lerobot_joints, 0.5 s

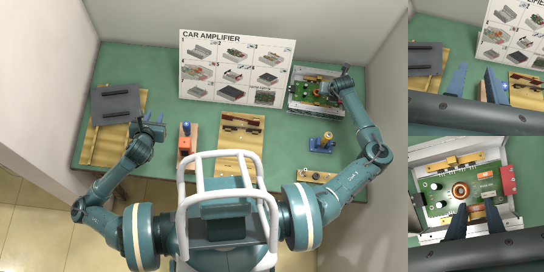R joints 63 61 -75 65 -107 58 25, 559 -510 92, 31 -10 -94, -30 -95 0, 28. L joints 29 39 -26 139 -152 88 36, 462 163 293, 78 -22 -58, -27 -96 1, 30. Torso joints 467. Base. Camera -103 48 1539, 35 -3 -93, -13 -99 -2
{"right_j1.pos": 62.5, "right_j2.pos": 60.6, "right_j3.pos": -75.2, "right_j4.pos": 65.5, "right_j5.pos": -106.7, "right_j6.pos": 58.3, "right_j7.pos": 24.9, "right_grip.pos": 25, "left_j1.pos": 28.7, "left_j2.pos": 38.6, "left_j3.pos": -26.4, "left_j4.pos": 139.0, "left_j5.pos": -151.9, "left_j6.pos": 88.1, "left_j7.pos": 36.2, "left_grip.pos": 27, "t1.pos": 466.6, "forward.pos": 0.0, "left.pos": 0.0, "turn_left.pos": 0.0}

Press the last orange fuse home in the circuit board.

{"right_j1.pos": 60.0, "right_j2.pos": 56.8, "right_j3.pos": -74.4, "right_j4.pos": 54.1, "right_j5.pos": -103.4, "right_j6.pos": 53.9, "right_j7.pos": 16.5, "right_grip.pos": 0, "left_j1.pos": 28.8, "left_j2.pos": 38.6, "left_j3.pos": -26.4, "left_j4.pos": 139.0, "left_j5.pos": -152.0, "left_j6.pos": 88.1, "left_j7.pos": 36.2, "left_grip.pos": 27, "t1.pos": 466.6, "forward.pos": 0.0, "left.pos": 0.0, "turn_left.pos": 0.0}
